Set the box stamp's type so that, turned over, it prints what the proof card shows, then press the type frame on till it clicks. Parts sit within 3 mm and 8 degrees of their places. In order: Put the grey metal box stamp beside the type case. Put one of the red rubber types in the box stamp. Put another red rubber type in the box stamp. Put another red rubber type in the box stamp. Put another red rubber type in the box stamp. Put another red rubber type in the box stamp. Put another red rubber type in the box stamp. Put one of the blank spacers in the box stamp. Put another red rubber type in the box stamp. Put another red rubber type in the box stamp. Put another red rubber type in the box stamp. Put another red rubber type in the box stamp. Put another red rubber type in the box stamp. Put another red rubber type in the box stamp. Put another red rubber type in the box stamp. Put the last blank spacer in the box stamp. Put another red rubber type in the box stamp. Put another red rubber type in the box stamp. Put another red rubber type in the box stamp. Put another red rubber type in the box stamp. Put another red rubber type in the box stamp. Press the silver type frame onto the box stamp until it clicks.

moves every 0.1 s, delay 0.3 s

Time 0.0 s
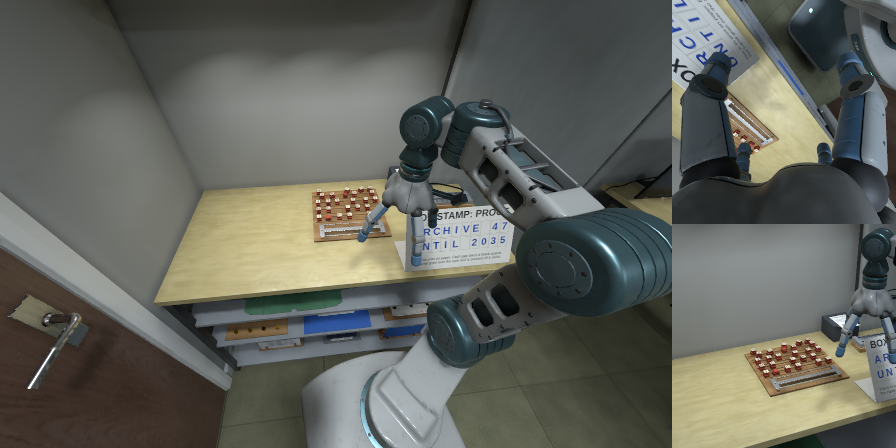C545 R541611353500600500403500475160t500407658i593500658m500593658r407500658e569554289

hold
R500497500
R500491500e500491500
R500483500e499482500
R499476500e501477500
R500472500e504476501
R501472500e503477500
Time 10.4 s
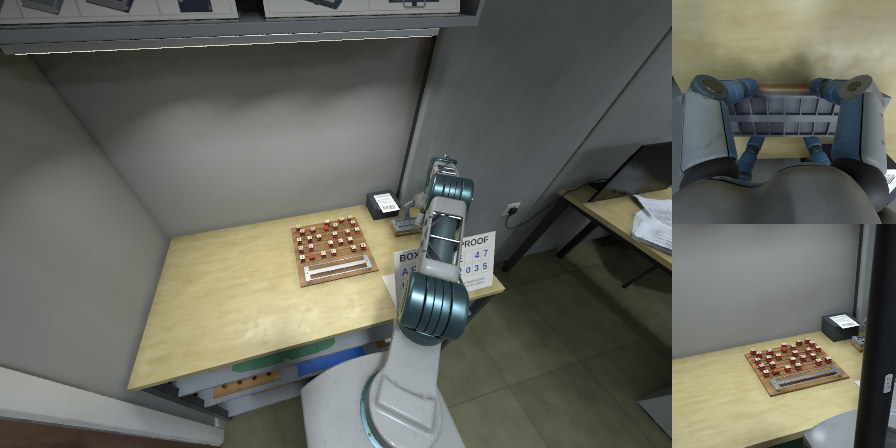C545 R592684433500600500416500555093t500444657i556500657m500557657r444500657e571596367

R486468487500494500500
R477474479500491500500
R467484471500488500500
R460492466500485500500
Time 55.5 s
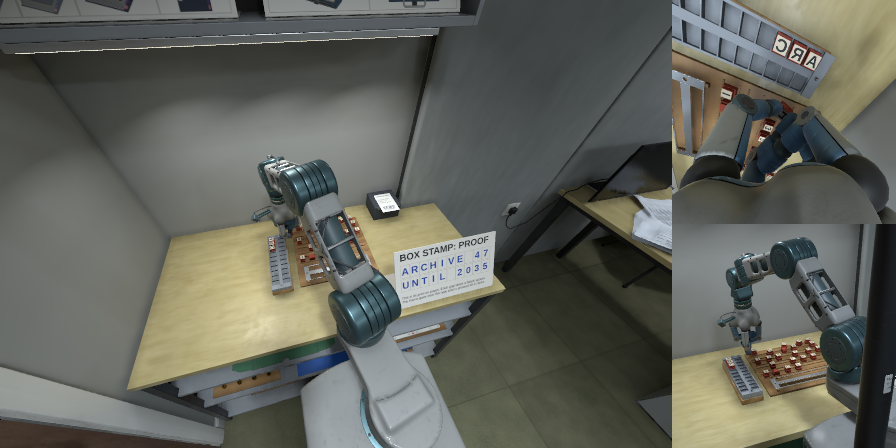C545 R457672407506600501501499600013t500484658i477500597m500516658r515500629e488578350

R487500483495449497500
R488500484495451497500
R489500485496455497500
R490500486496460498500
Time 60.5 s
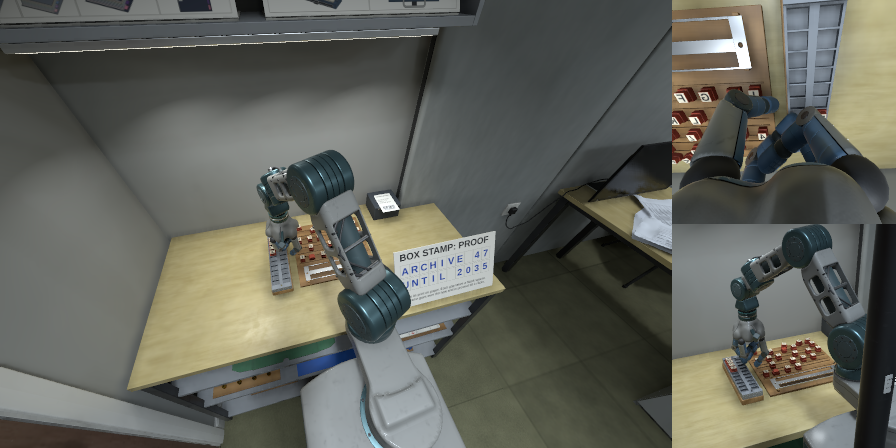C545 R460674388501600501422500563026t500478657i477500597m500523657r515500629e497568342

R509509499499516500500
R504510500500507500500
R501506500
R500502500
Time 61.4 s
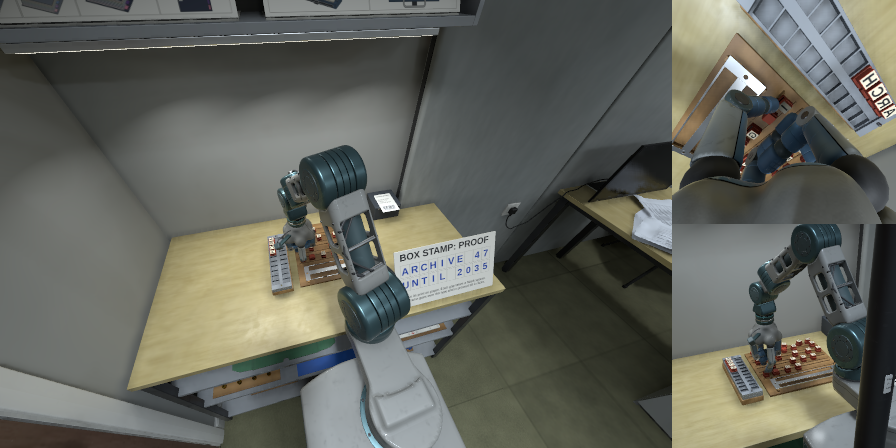C545 R471678387500600500475500597026t500478657i477500597m500523657r515500629e501566342

R500514500
R500511500
hold
R500502500
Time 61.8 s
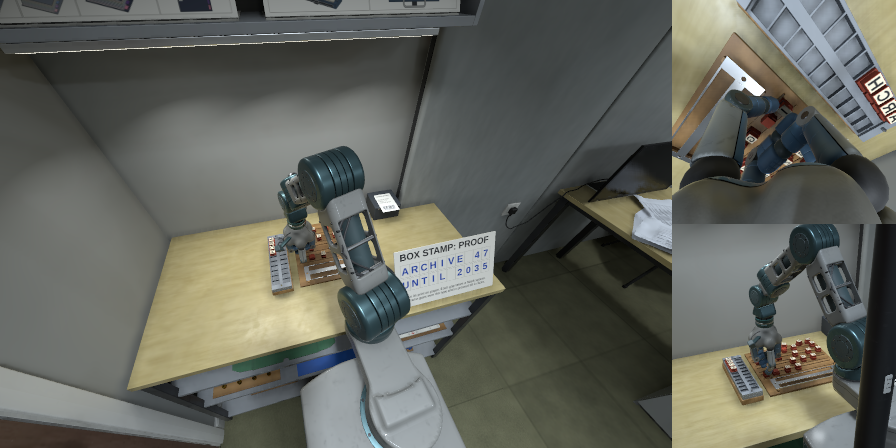C545 R471681387500600500474500597026t500478657i477500597m500523657r515500629e500567343

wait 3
Rt500507500m500493500
hold
Rt500505500
Rt500502500
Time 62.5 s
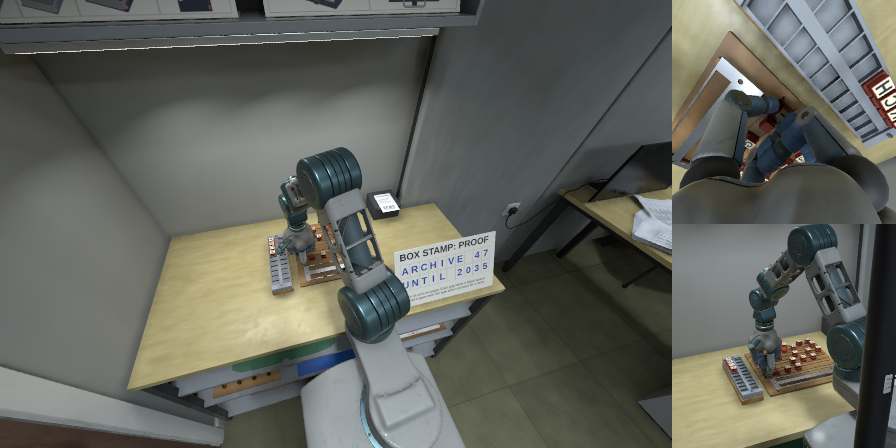C545 R471684387500600500474500597026t500478657i477500597m500523657r515500629e499568344

Rt500503499m500496499
Rt500504499m500494499
Rm500493498
Rt500505498m500492497
Rm500492496
Rt500505496m500491495
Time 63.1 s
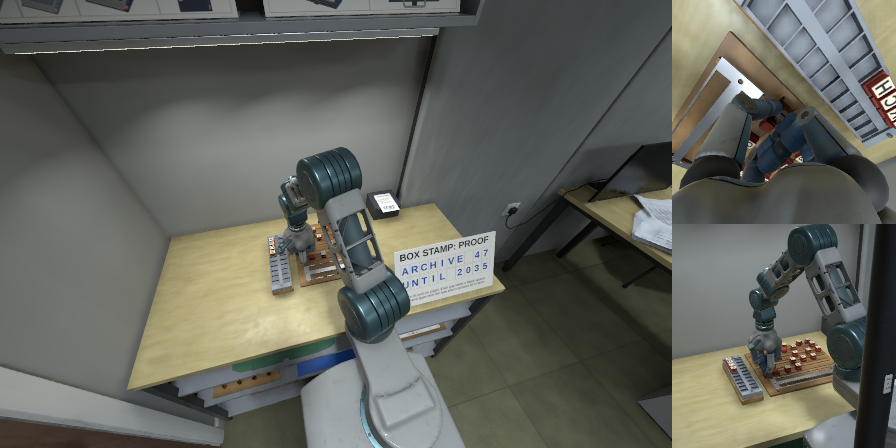C545 R471684387500600500474500597014t500484658i477500597m500517659r515500629e499568344

R500500500
hold
hold
R500495500
R500488500
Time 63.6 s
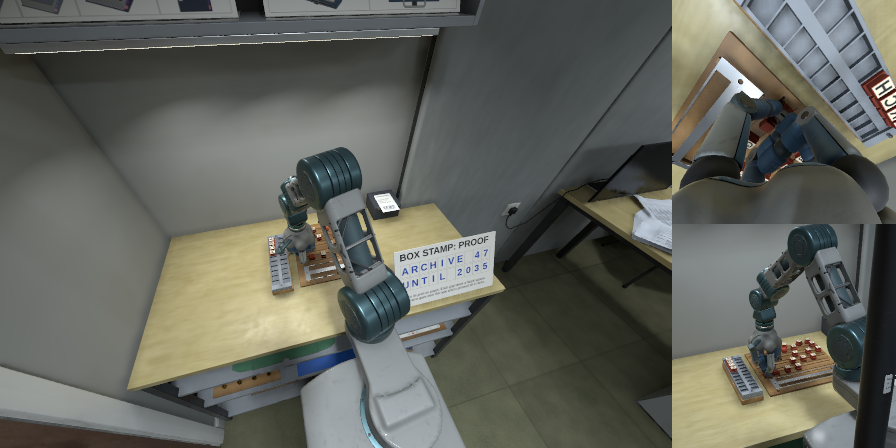C545 R471684387500600500474500597013t500484657i477500597m500516658r515500629e499568344

R500481500500501500500
R499477500500503499500e508492491
R494478499500510499500
R489483499500519499500
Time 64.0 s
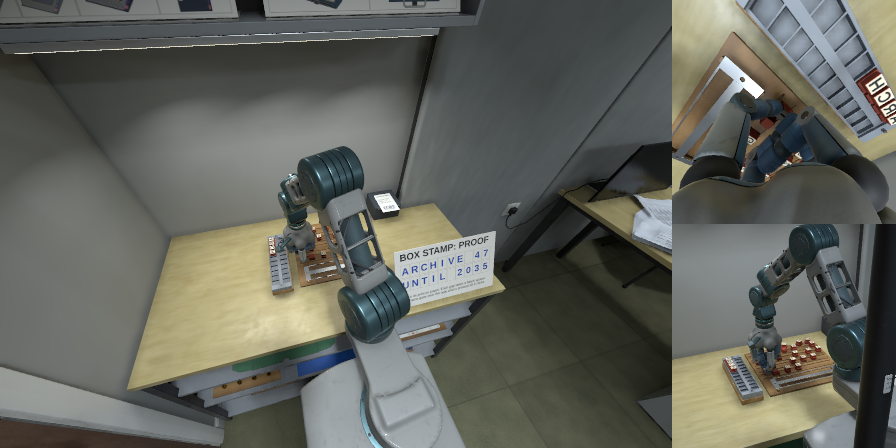C545 R471680387500600500474500597013t500484657i477500597m500516658r515500629e500567343

R481491498501531498500
R475497498502541497500
R472500497503548496500
R470500496503551496500
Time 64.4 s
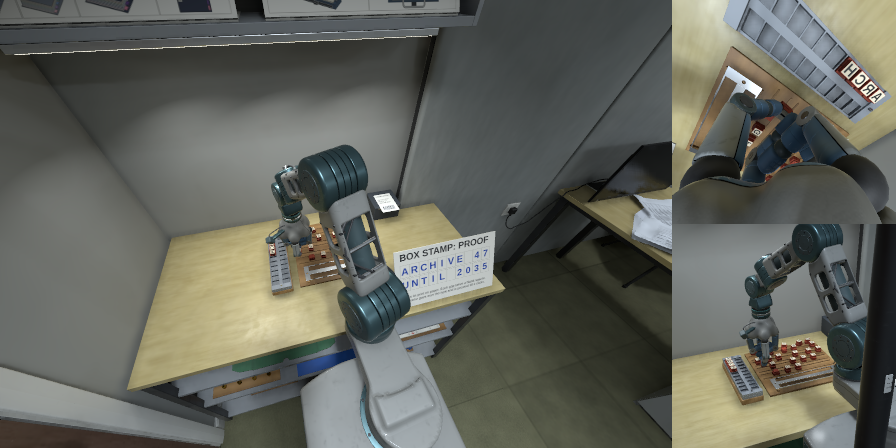C545 R468672387501600501494499600013t500484657i477500597m500516658r515500629e501564340

R469500496505552497500
R470500496506551497500
R474500497505544498500
R480500498505534499500
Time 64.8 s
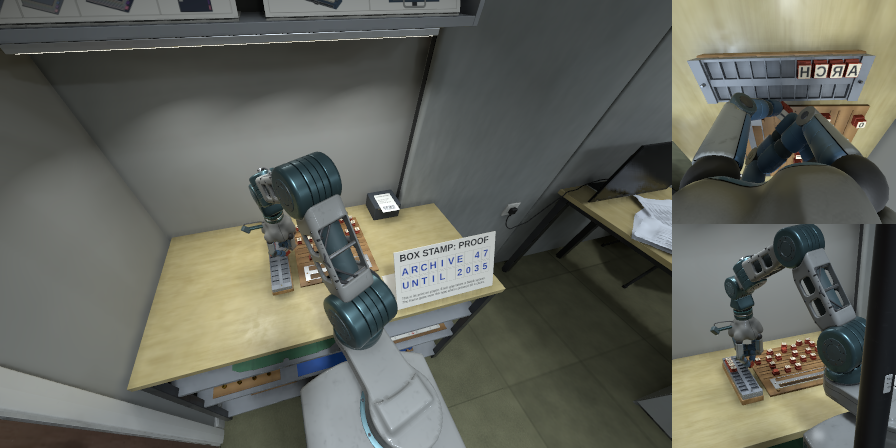C545 R456672386507600501560495580013t500484657i477500597m500516658r515500629e490567338

R488502499504522499500
R493503499502512500500
R497503500501505500500
hold
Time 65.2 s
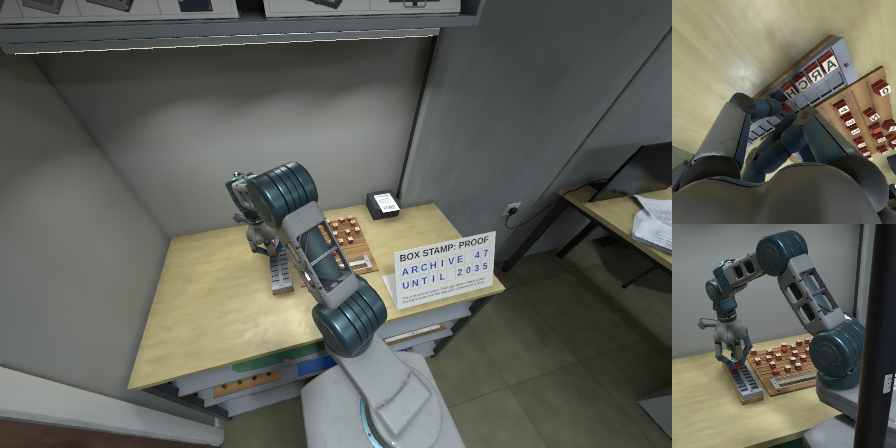C545 R446672385512599503594488533013t500484657i477500597m500516658r515500629e479571335

hold
hold
R500505500500500498500
R500510500501500496500
R498512499
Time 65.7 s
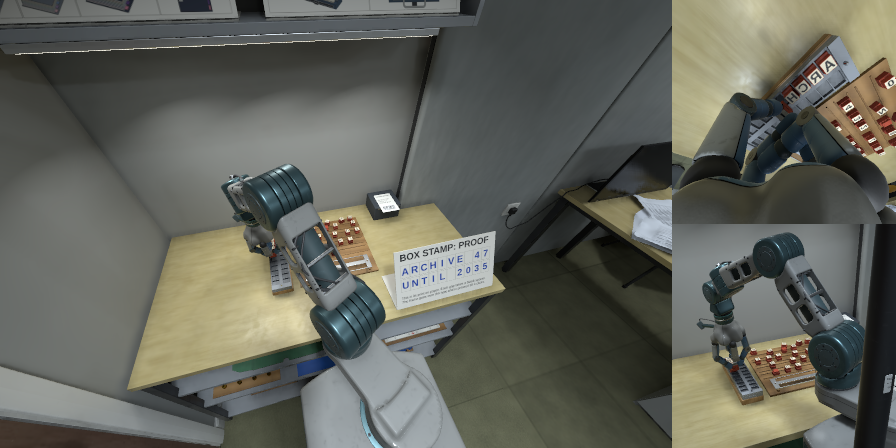C545 R445673385512599504596487526013t500484657i477500597m500516658r515500629e477572335

R498510499
R501506500499500505500
R503504501497500510500
hold
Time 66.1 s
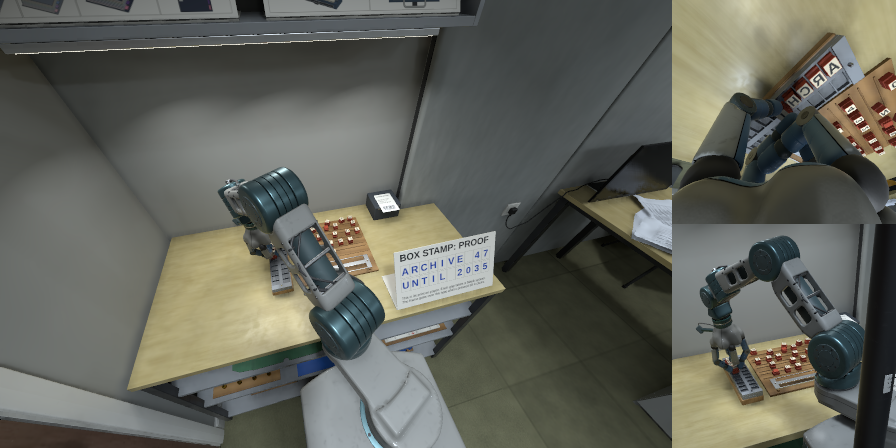C545 R445676384516599504595484526013t500484657i477500597m500516658r515500629e475574336

R502500501499500504500
Rt500501501m500501500
Rt500501502
Rt500502502m500500499
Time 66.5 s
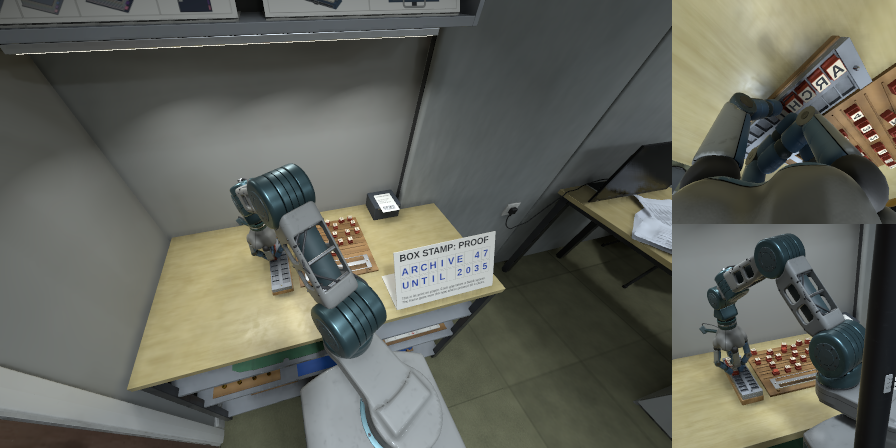C545 R445678385507600502596493526013t500484657i477500597m500516658r515500629e478573337

Rt500498500m500502499
Rt500496498m500503499
Rt500493497m500503500
Rt500498497m500501500
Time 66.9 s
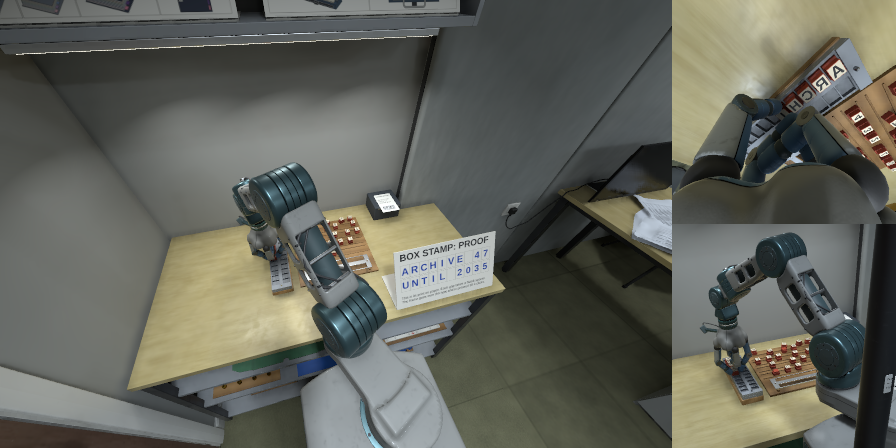C545 R445678385506600502596494527015t500483659i477500597m500517658r515500629e479572338

Rt500501500
hold
hold
hold
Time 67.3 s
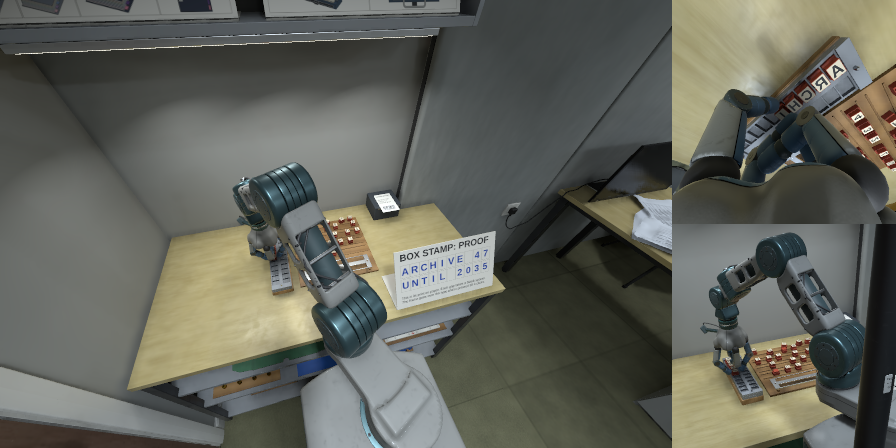C545 R445678385506600502596494527023t500478656i477500597m500520657r515500629e479572338

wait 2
R500496500
R500491500
R501490500500499500500
R503492502500497500500
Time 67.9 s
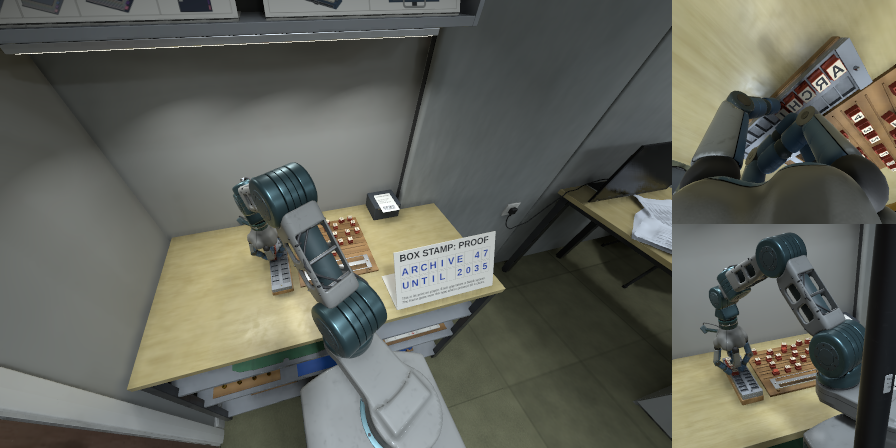C545 R445678385506600502596494527020t500480657i477500597m500520657r515500629e479572338

R508496506499492500500
R513498510499486500500
R520499515499479500500
R525500520498472500500
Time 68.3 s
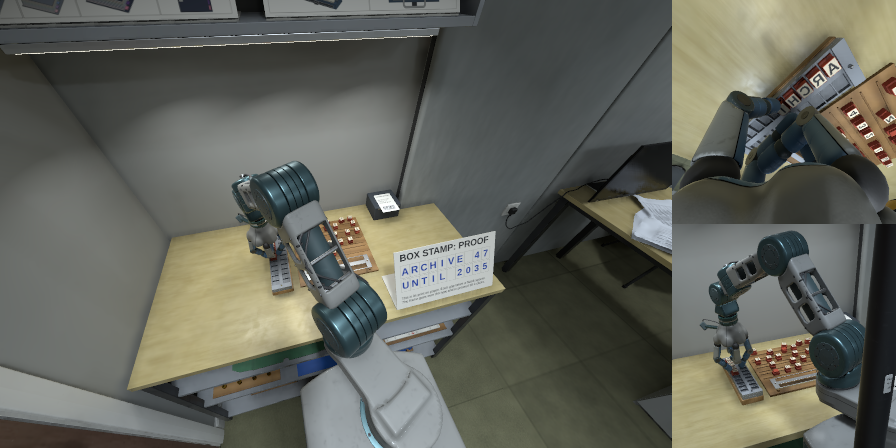C545 R446675385506600502596494529020t500480657i477500597m500520657r515500629e480571337

R532500525498464500500
R537500529497458500500
R542500533497452500500
R546500536497448501500
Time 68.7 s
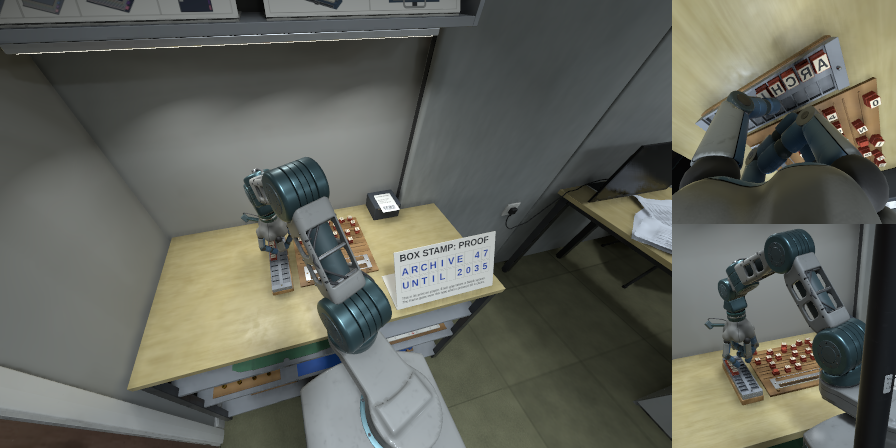C545 R453674391505600502583495555020t500480657i477500597m500520657r515500629e486571341

R548500538498446501500
R549500538498445501500
R548500537498445500500
R548500537498445501500
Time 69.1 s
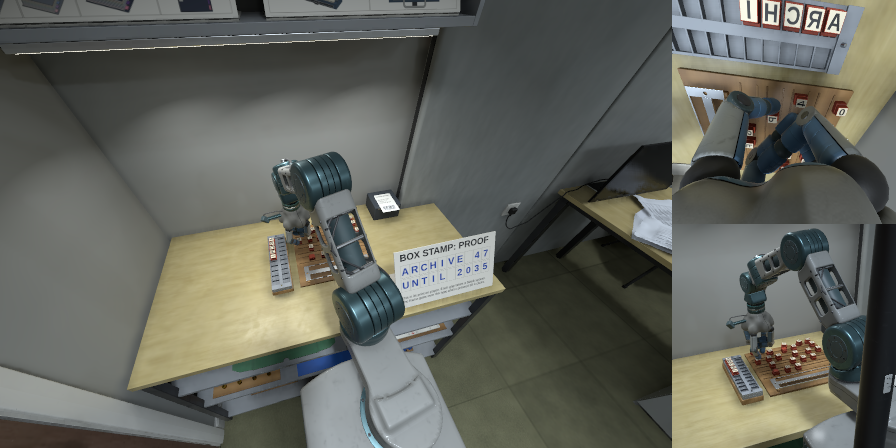C545 R470674404504600501530498595020t500480657i477500597m500520657r515500629e497572349

R548500537499445501500
R547500536499447501500
R542500533500451501500
R537500530500457501500
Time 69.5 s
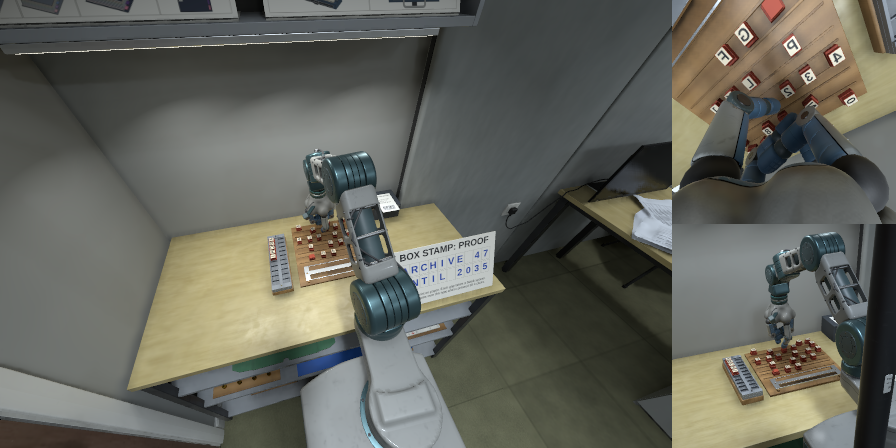C545 R491674420502600500453501588020t500480657i477500597m500520657r515500629e511577359

R531500525500464500500
R525501520500471500500
R518503514501478500500
R513505510501485500500
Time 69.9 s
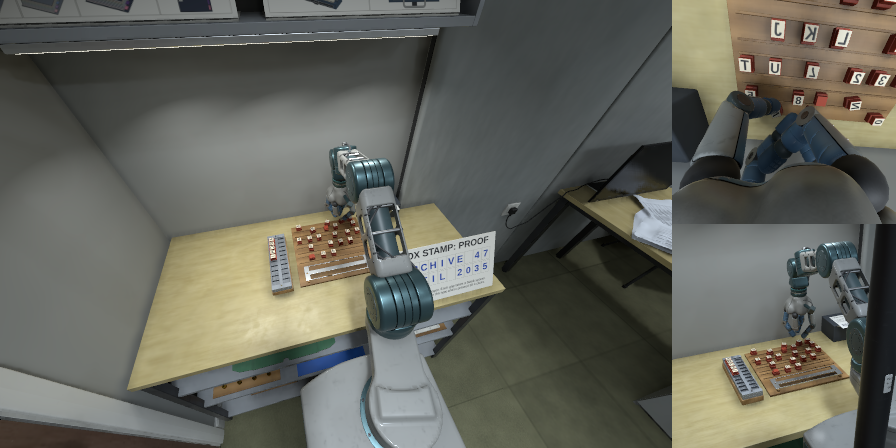C545 R508674435500600500407500536020t500480657i477500597m500520657r515500629e523586368

R507507506500492500500
R502509503500497500500
R500506501
hold
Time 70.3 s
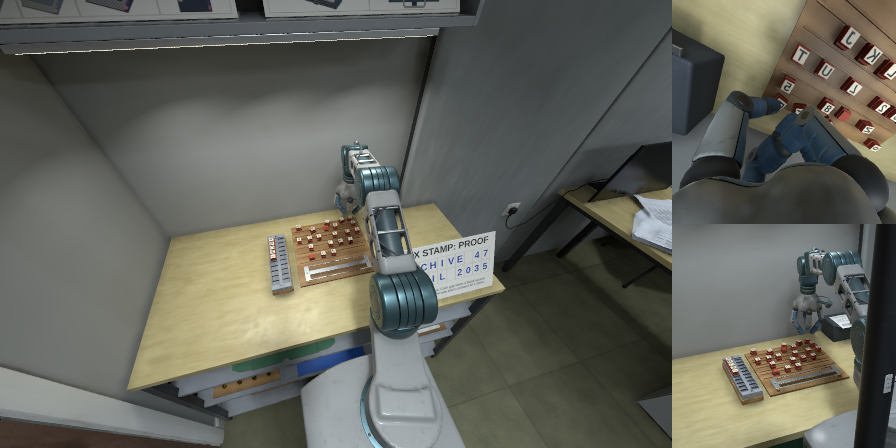C545 R517675441500600500400500502020t500480657i477500597m500520657r515500629e527593372

hold
hold
hold
hold
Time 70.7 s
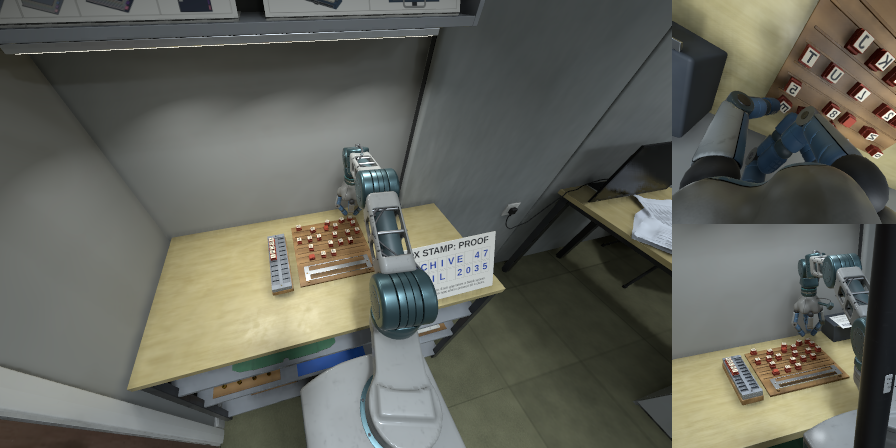C545 R518678442500600500400500499020t500480657i477500597m500520657r515500629e528595373

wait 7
R500507500
R501513500500501500500
R501514500
R500510500
R500506500
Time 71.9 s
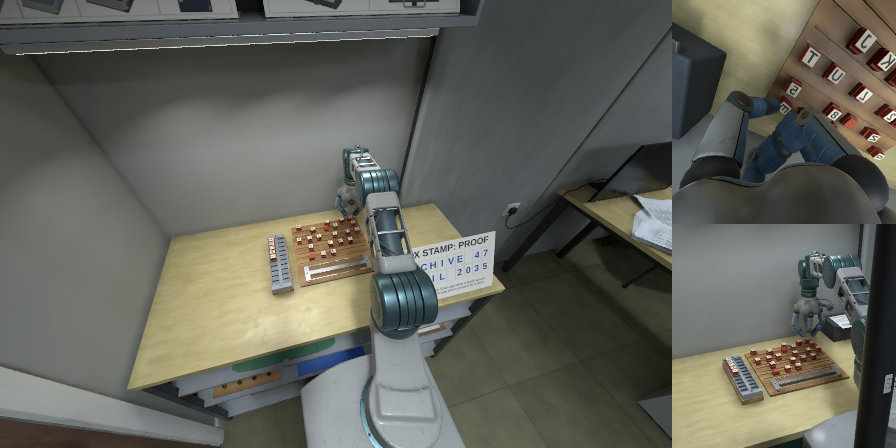C545 R518680442500600500400500500020t500480657i477500597m500520657r515500629e528595373

hold
hold
hold
Rt500504500m500496500
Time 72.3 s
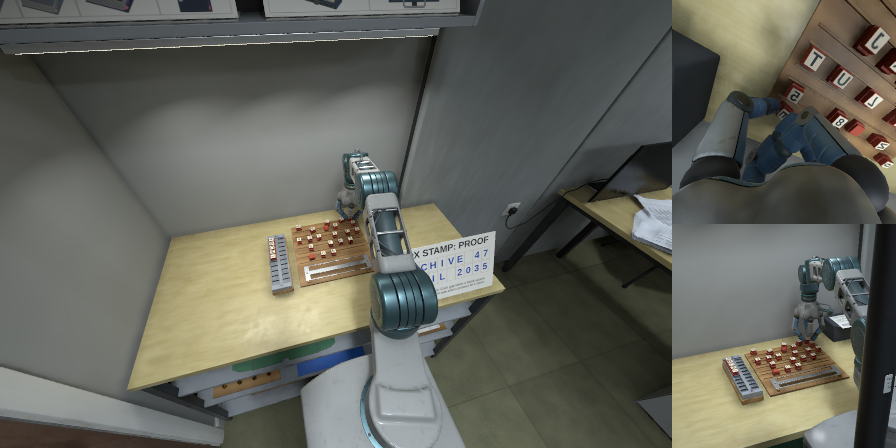C545 R518684442500600500400500500020t500480657i477500597m500520657r515500629e528597374

hold
hold
Rt500502500m500497500
Rt500503500m500495499
Rt500504500m500494499
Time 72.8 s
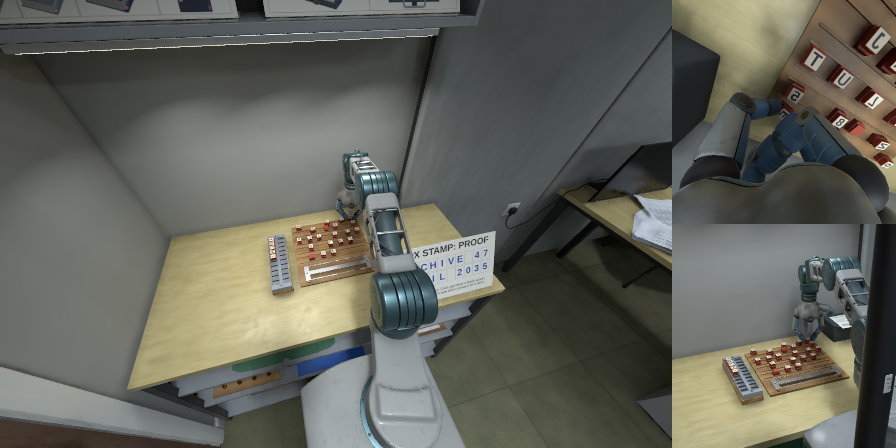C545 R518683442500600500400500501015t500483657i477500597m500518658r515500629e528597374

Rt500505500m500493499
Rt500505499m500492498
Rt500505497m500491496
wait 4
R500495500
R500489500
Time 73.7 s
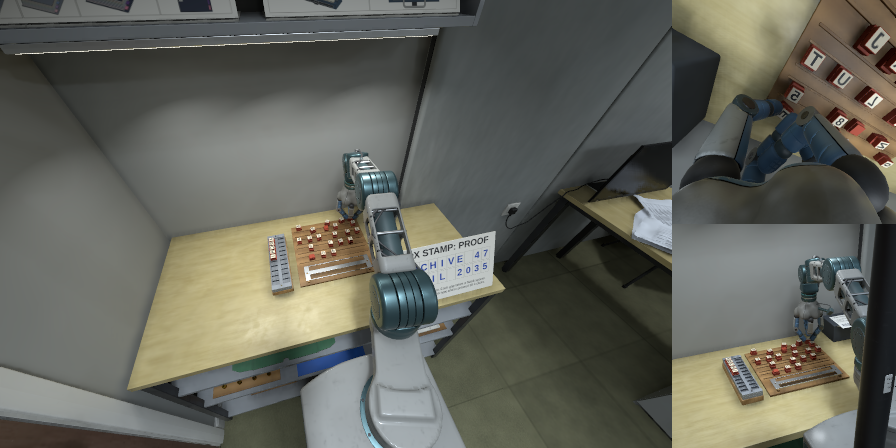C545 R518683442500600500400500500013t500484658i477500597m500516659r515500629e528597374

R499480499500501500500
R498476499500502500500
R495478495500506500500
R491483491500511500500
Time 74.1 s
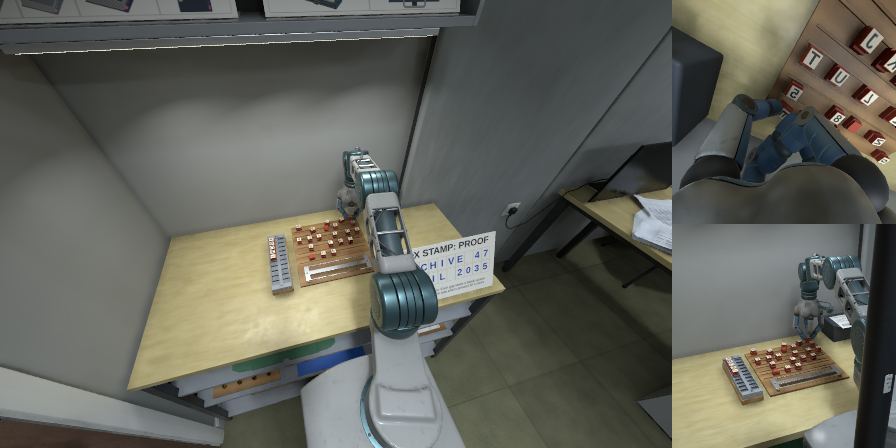C545 R518680442500600500400500501013t500484658i477500597m500516659r515500629e528596373

R485491485500517499500
R479497481500523499500
R473500474500531499500
R468499469501538498500
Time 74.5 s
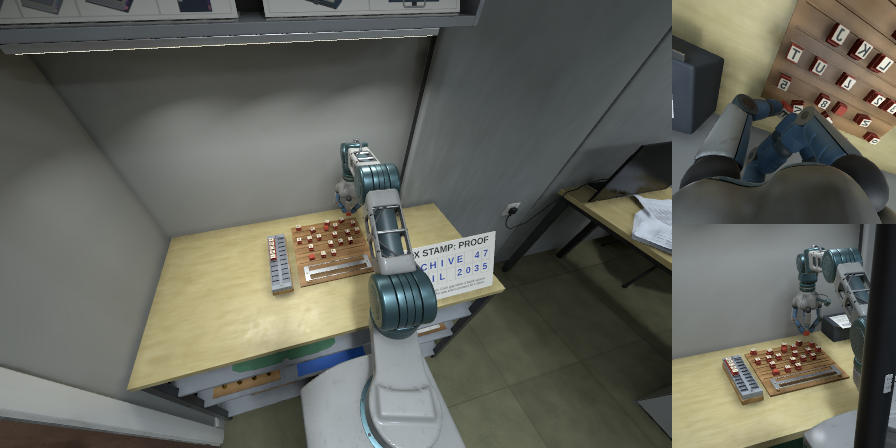C545 R515672439500600500401500513013t500484658i477500597m500516659r515500629e527590371

R462499463501544498500
R457500459502549498500
R455500457502552498500
R454499456503554499500
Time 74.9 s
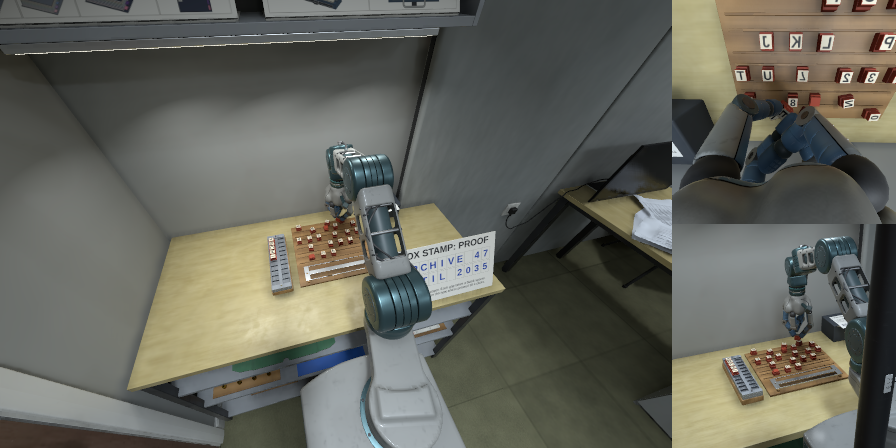C545 R503672428503600501418502557013t500484658i477500597m500516659r515500629e520581364

R454499456503554499500
R454500456503554499500e472489475
R454500457504554499500
R455500457504554499500
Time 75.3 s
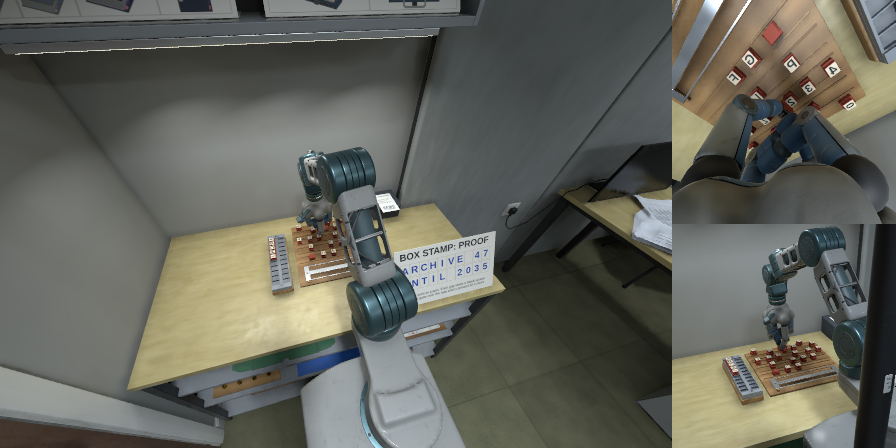C545 R484672410506600502480499598013t500484658i477500597m500516659r515500629e507572352

R457500459504551499500
R460500462505546499500
R467500468504540500500
R472499473504533500500
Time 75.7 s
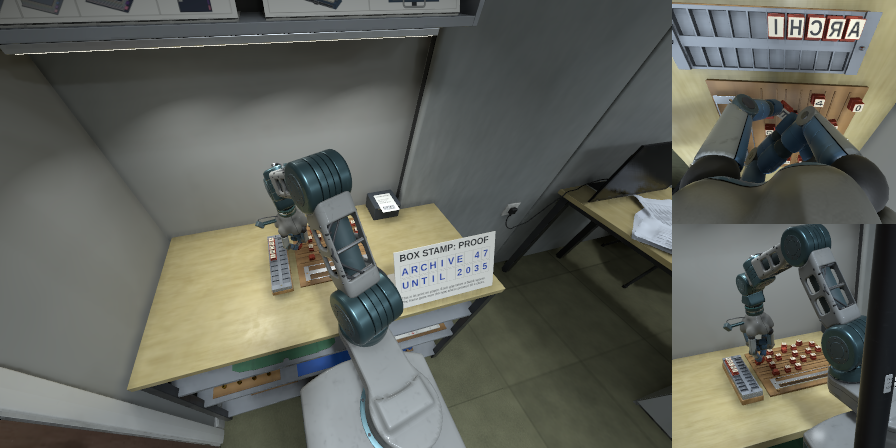C545 R465672391509600503555493583013t500484658i477500597m500516659r515500629e495567341

R478500479503526500500
R483500484502520500500
R490502490501513500500
R495503495501507500500
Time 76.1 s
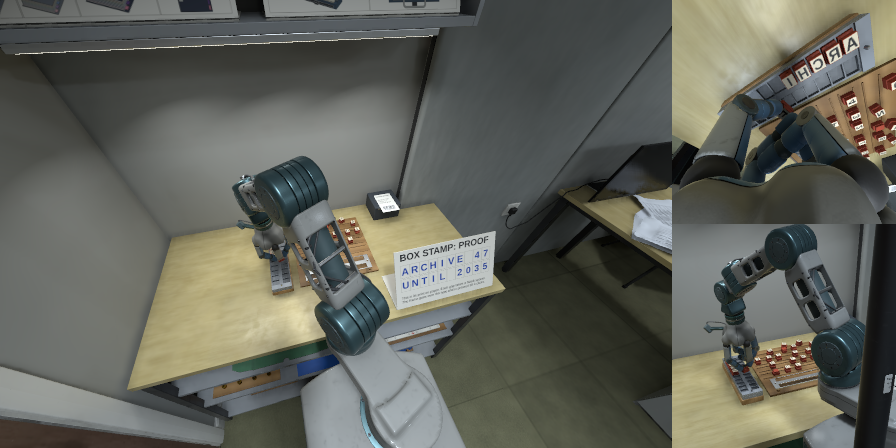C545 R452672378511599503590488542013t500484658i477500597m500516659r515500629e484566332

R498503498
hold
hold
hold
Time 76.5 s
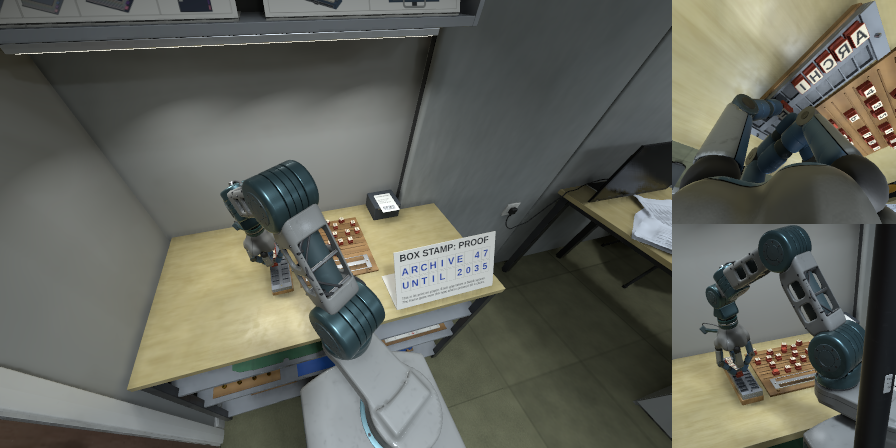C545 R448673374512599503596488526013t500484658i477500597m500516659r515500629e480566329

R500505500501500498500
R500509499501500497500
R498511499
R498509499
R500506500499500505500
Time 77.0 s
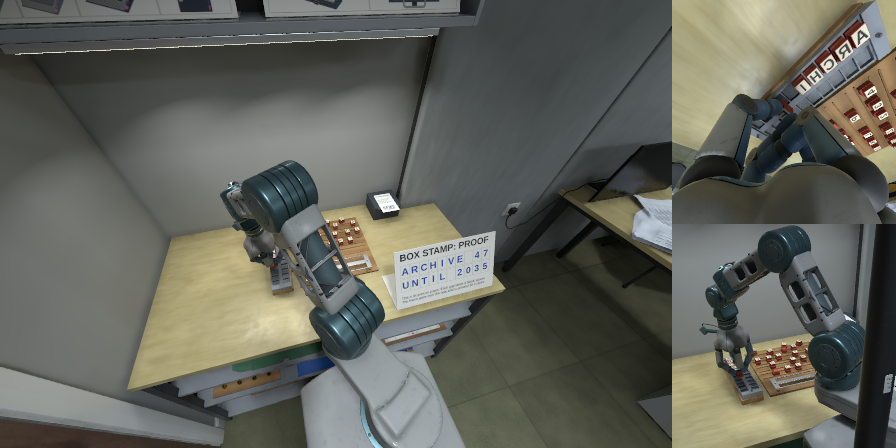C545 R448674375513599504596487526013t500484658i477500597m500516659r515500629e479567330

R503504501498500509500
R504502501498500508500
hold
hold
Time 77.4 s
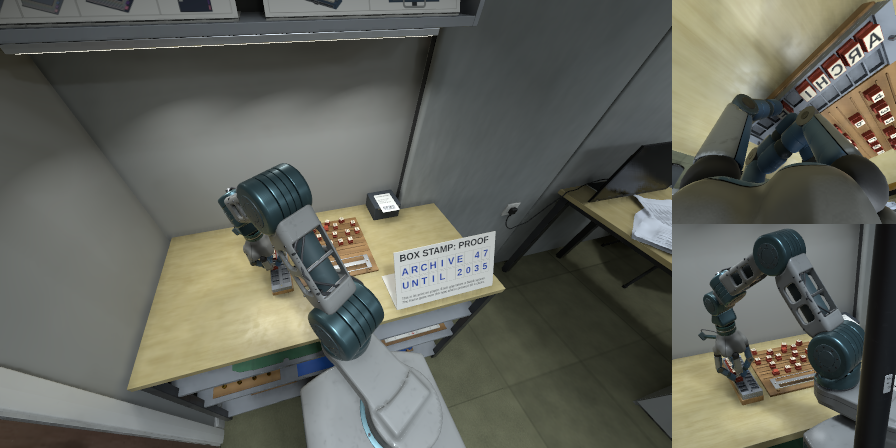C545 R447677374512599504596487526013t500484658i477500597m500516659r515500629e478568331

hold
hold
Rt500492500m500504500
Rt500489499m500506500
